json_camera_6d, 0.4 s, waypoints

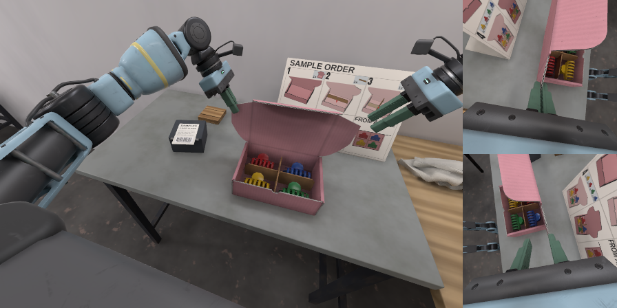R 346 -79 444, -49 46 74, 32 -69 65, 35. L 11 -139 561, 51 70 50, -32 69 -65, 2. Base. Head 19 46. Camera 1338, 0 -70 -72
{"right": {"position": [0.346, -0.079, 0.444], "rotation": [-0.809, -0.557, -0.190, 0.324, -0.691, 0.646], "gripper": 0.035}, "left": {"position": [0.011, -0.139, 0.561], "rotation": [0.802, -0.173, -0.571, -0.317, 0.688, -0.653], "gripper": 0.002}, "base": [0.000, 0.000, 0.000], "head": [0.329, 0.801]}

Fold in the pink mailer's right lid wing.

{"right": {"position": [0.347, -0.084, 0.453], "rotation": [-0.809, -0.559, -0.179, 0.331, -0.686, 0.647], "gripper": 0.035}, "left": {"position": [0.011, -0.138, 0.561], "rotation": [0.804, -0.171, -0.570, -0.317, 0.687, -0.653], "gripper": 0.000}, "base": [0.000, 0.000, 0.000], "head": [0.329, 0.801]}
